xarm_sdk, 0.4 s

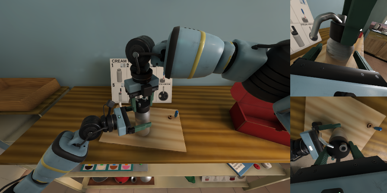R 491 11 190, 0 0 -100, 46 -89 0, 62. L 493 8 128, 39 -91 -13, -92 -39 0, 100. Base. Head 0 38. Camera 201 0 463, 79 0 -62, 0 -100 0
right.set_servo_cartesian([491.2, 10.8, 189.8, -179.7, 0.1, 27.5])
right.set_gripper_position(481)
left.set_servo_cartesian([492.9, 7.9, 127.6, -178.3, -82.5, -68.6])
left.set_gripper_position(776)
base.move(0.0, 0.0, 0.0)
head.move(-0.1, 38.0)

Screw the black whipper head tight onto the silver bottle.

right.set_servo_cartesian([490.5, 10.8, 190.8, -179.7, 0.1, -4.4])
right.set_gripper_position(435)
left.set_servo_cartesian([484.6, 27.3, 130.7, -178.0, -82.4, -68.8])
